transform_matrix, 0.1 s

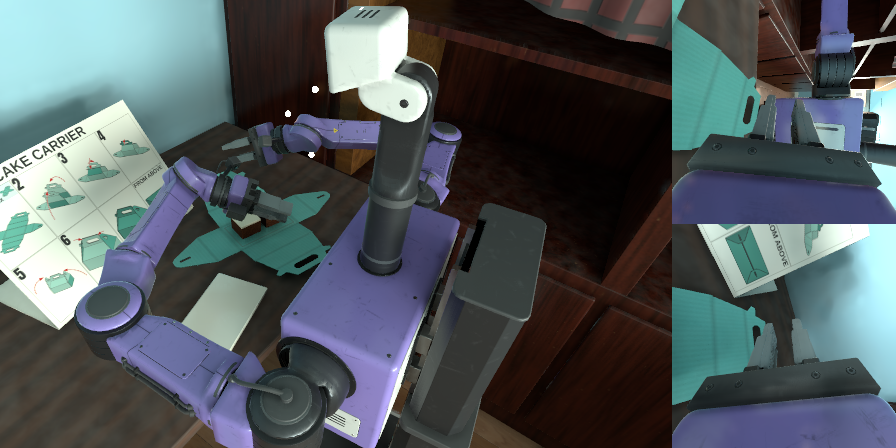R 550 -289 918, 86 34 -37, 45 -19 87, 25. L 316 -158 918, -84 -42 -34, -45 18 87, 25. Base. Camera -66 467 1525, 29 -70 -66, -90 -44 7
right matrix: -0.224 0.450 0.865 0.550 0.923 -0.189 0.337 -0.289 0.315 0.873 -0.373 0.918; gripper: 0.025
left matrix: 0.303 -0.448 -0.841 0.316 -0.890 0.183 -0.419 -0.158 0.342 0.875 -0.343 0.918; gripper: 0.025
base: 0.000 0.000 0.000

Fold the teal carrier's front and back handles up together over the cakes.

right matrix: -0.205 0.526 0.825 0.554 0.902 -0.225 0.368 -0.293 0.379 0.820 -0.428 0.916; gripper: 0.033
left matrix: 0.267 -0.530 -0.805 0.312 -0.874 0.218 -0.434 -0.154 0.405 0.820 -0.405 0.916; gripper: 0.029
